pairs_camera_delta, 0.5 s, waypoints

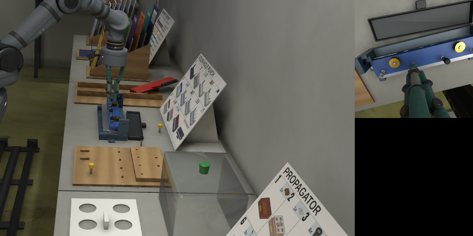R -260 -79 1974, -12 93 35, 63 34 -70, 12. Base. Camera 742, 12 -93 -35

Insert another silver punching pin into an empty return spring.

position x=-2 y=+10 z=+4 rotation rx=+0.2 ry=+0.1 rz=-0.2 grip=-9 | base forward=+0 left=+0 turn_left=+0.0
